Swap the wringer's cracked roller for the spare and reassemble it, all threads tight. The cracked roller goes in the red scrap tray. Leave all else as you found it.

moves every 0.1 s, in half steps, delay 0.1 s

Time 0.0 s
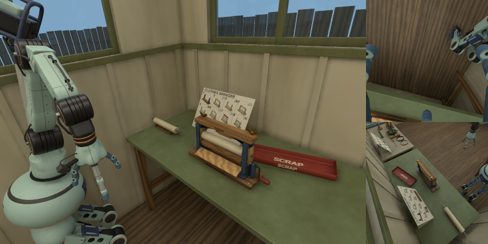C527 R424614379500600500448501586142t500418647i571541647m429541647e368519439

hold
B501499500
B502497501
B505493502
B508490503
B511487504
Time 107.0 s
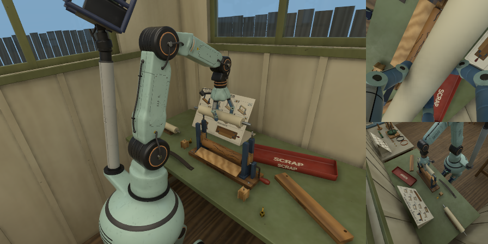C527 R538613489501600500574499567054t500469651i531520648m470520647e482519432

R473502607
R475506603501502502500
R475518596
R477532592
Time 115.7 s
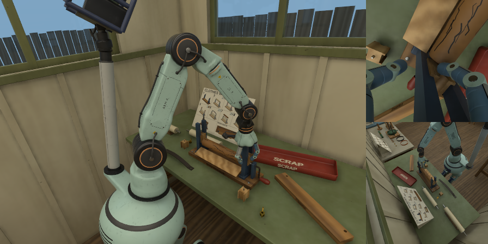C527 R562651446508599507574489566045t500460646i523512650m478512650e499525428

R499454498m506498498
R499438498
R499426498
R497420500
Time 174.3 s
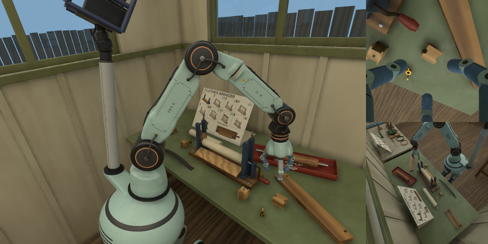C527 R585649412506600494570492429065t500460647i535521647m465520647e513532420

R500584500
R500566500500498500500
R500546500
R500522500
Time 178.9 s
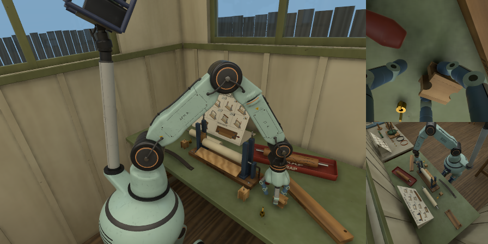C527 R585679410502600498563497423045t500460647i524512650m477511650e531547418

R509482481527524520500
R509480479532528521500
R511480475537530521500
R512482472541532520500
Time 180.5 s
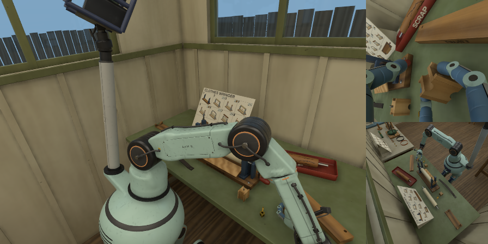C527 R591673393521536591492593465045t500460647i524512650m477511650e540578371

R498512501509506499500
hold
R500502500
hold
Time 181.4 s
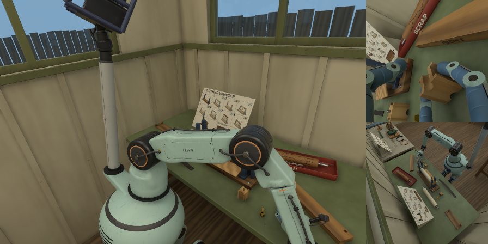C527 R591676393526529592492596472045t500460647i524511650m477511650e540584368

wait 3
Ri497500499m503500499
Ri500501500m500501500
Rt500498500i502501500m498501500
Rt500495500i504503500m496503500
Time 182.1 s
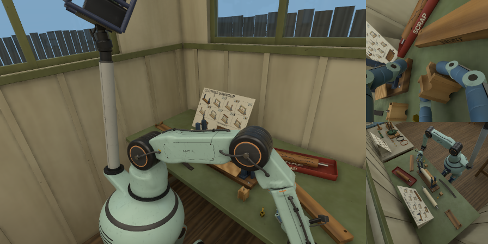C527 R591676393526529592492596472045t500460647i524510650m477510650e540584368

Rt500489500i512508498m488508498
Rt500493500i514510497m486510497
Rt500499500i509508498m490508498
R500496500t500505500m495504499
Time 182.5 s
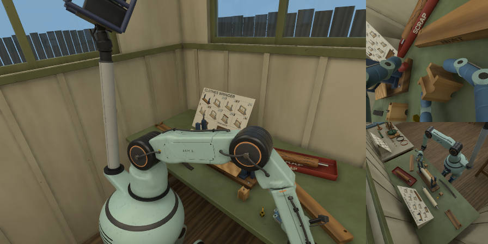C527 R591676393526530592492596472068t500451647i535518648m466518648e541584368

R500482500t500508500i500501499m499501499
R500464500i499500499m501500499
R498448501499498498500
R498440501495494496500
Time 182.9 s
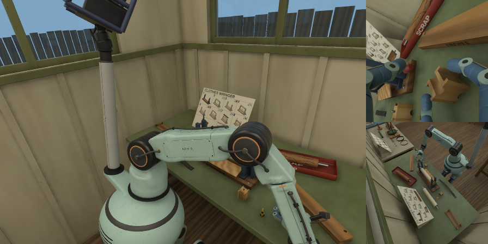C527 R591671393526530592492596472066t500458647i536520647m464520646e540581369

R498454501480482490500
R497476502464466481500
R497490502453452475500
R497492502444444469500
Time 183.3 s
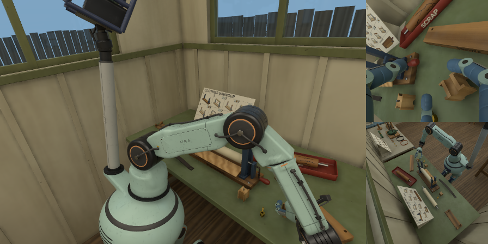C527 R590663393513544589508589454065t500459647i535520646m465520646e537570373

R496492505440442467500
R495492506438442468500
R495496506438440468500
R495498506437440466500
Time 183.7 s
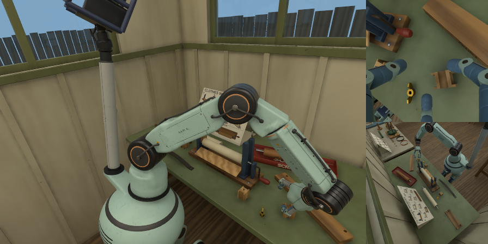C527 R588663393495578562552555435065t500459647i536520646m465520646e535558386

R493498507438442468500
R491500509439442470500
R492504506446448472500
R492506506453456475500
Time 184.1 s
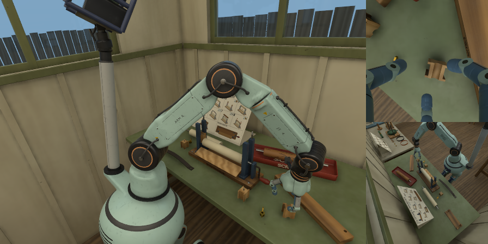C527 R587663393500599516589507455065t500459647i536520646m465520646e526542405

R492508503464468481500
R492510503474478487500
R497508502485488493500
hold
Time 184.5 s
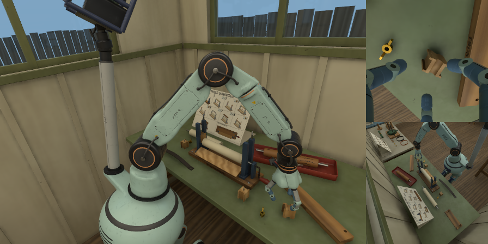C527 R586665394510599498595490472065t500459647i536520646m465520646e523538411

hold
hold
R500524500
R503546500500498500500
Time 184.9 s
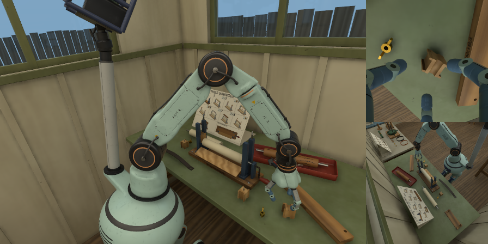C527 R586665394510599497595489472065t500459647i536520646m465520646e522538411

R504554502500496500500
R504546502
R501530502500498500500
hold
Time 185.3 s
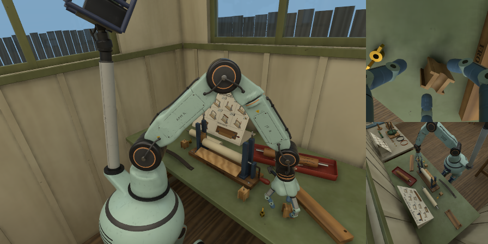C527 R587676394510599497596490474065t500459647i536520646m465520646e529545411

hold
hold
Ri496498501m504498501
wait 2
Ri496498501m504498501
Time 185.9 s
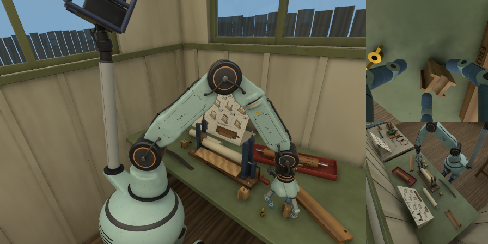C527 R587676394510599497596490475062t500459647i533519647m467519647e529545411

Ri496498501
Rm504498501
Ri496498501m504498501
Ri496498501
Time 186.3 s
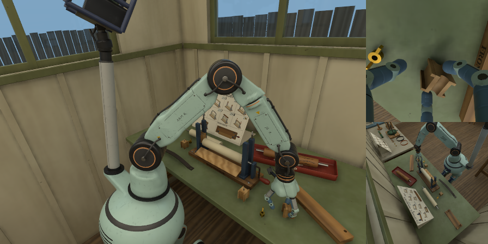C527 R587676394510599497596490475056t500459647i529517648m471517648e529545411

Rm504498501
Ri496498501
Ri496497500m504498501
Ri495497500m505497500
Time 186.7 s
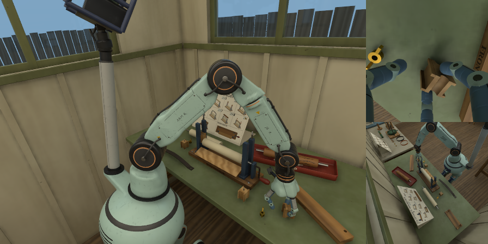C527 R587676394510599497596490475051t500459647i526515649m475515649e529545411

Ri494497499m505497499
Ri494497499m506496499
Ri494497499m507497499
Ri494498499
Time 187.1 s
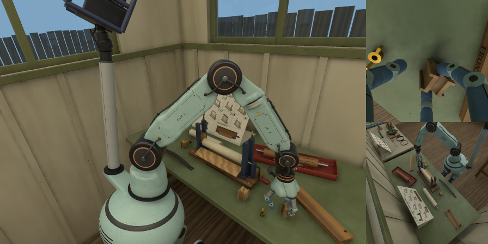C527 R587676394510599497596490475045t500459647i522512649m477512650e529545411

R500498500
R500484500m506499498
R498466501
R492442513500496500500
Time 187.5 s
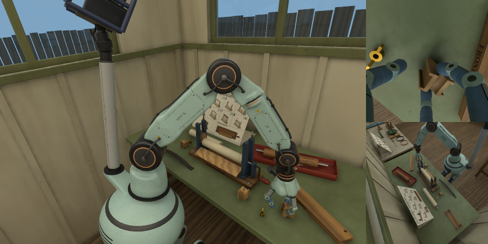C527 R587674394510599497596489475044t500459647i522511650m478511650e528544411

R485424528500490500500
R480406541500484500500
R476396549500478500500
R472394557500470500500
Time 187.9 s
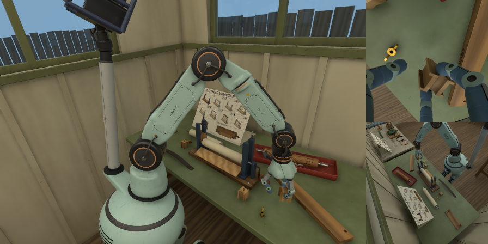C527 R584656401511599498598489483044t500459647i522511650m478511650e518534414

R468396562500464503500
R465400569500456503500
R465400574501450502500
R464402577501448502500
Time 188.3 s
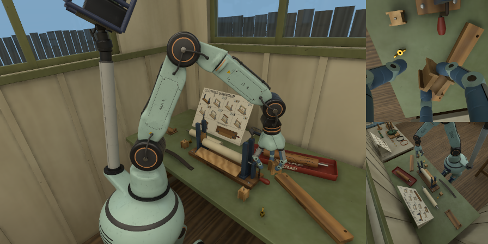C527 R575631417511599501598489517044t500459647i522511650m478511650e495522421

R464402577501448502500
R466404573501450502500
R467414570501456502500
R467440568501462502500
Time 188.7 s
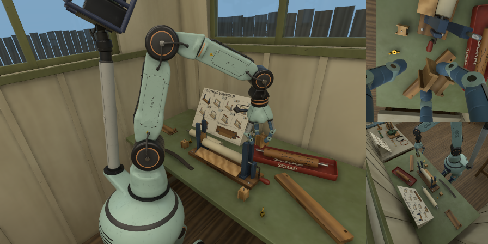C527 R569613431510599504587489547044t500459647i522511650m478511650e483518422

R470472565501466502500
R478514555501474502500
R485548540501484502500
R491556521
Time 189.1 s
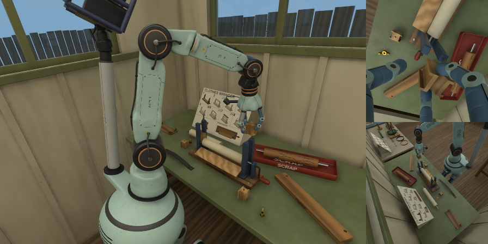C527 R562612444508599506574490566044t500459647i522511650m478511650e478517423

R496546508
R500524500
R499508498
hold
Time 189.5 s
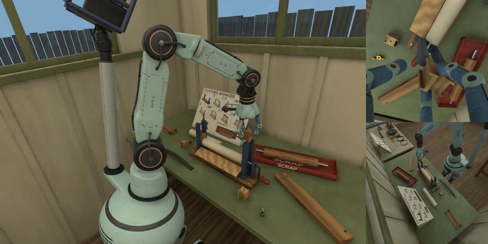C527 R562618445508599507574490566044t500459647i522511650m478511650e480517423

R500500500
hold
R505504504503498498500
R506508505506498498500
R504512502
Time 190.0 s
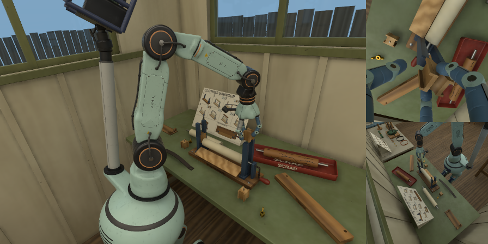C527 R562619446509599508574488567044t500459647i522511650m478511650e480517423

R503516500
R501522502
R500530500
R500546500
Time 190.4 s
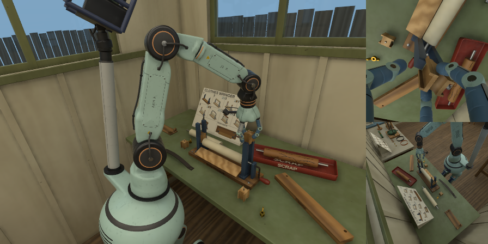C527 R563622446509599510573487567044t500459647i522511650m478511650e482518424

R500564500
R501578502
R501584502
R500578500
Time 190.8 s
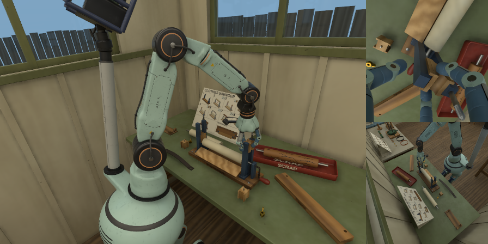C527 R563638446508599509574487567044t500459647i522511650m478511650e492521426

R500566500
R500546500
R500528500
R500514500
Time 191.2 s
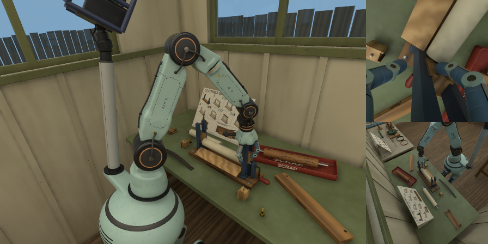C527 R563650446509599509573487567044t500459647i522510650m478511650e499525428

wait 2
Ri495500499m504500499
Ri498500500m501500500
Rt500499500i501501500m499501500
Rt500496500i503502500m497502500
Rt500494500i505503499m496503499
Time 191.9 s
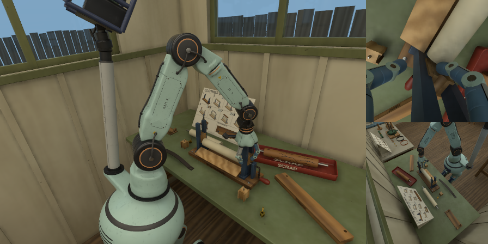C527 R563651446509599510573487567046t500459647i523511650m477511650e499525428

Rt500484500i521514496m478514497
Rt500477500i526517497m474517497
Rt500484500i521514498m479514498
Rt500495500i511507499
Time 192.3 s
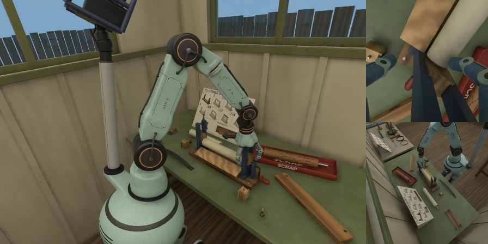C527 R563651446509599509573487567089t500440647i543524648m457524648e499525428

Rt500505500i503502499m497502499
Rt500508500
Rm501500500
R500496500i499500500
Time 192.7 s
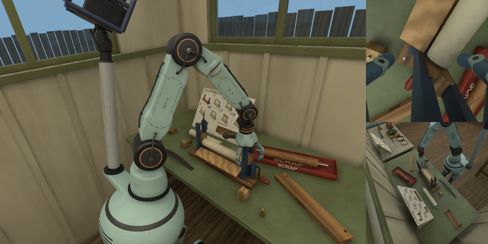C527 R563651446509599509573487567097t500443647i549528647m451528647e499525428

R500482500
R500464500
R500442500
R500422500
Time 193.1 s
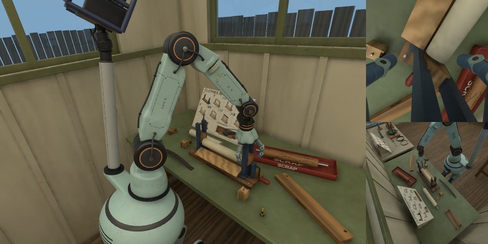C527 R563644446509599510573487567095t500444647i548528647m452528647e494522427

R500406500
R498398501
R495406511
R490422527
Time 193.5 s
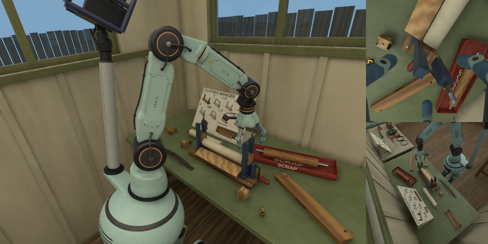C527 R562626447509599510573487567095t500445647i548528647m452528647e485519424

R483448552498498501500
R475470575497500502500
R464488594498500504500
R459496608498500504500
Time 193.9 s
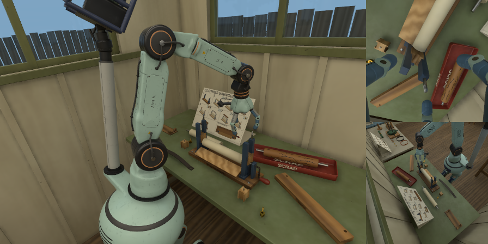C527 R558616459508599508573488567095t500445647i548528647m452528647e479517424

R458500613498500504500
R459500618498500504500
R457498616498498504500
R457498616498498504500
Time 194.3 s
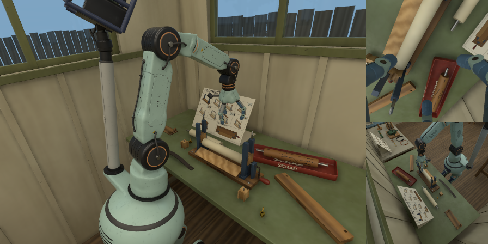C527 R548615484506600505574492567095t500445647i548528647m452528647e481519428

R457500619498500504500
R459500618498500504500
R459500615498500504500
R462502605498500504500
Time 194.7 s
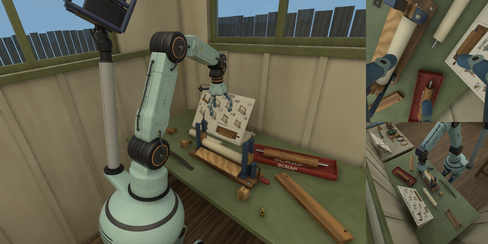C527 R537615512503600502574496568095t500444647i548528647m452528647e487524443

R468516589
R473534573
R479558559501498502500
R482582550500498503500
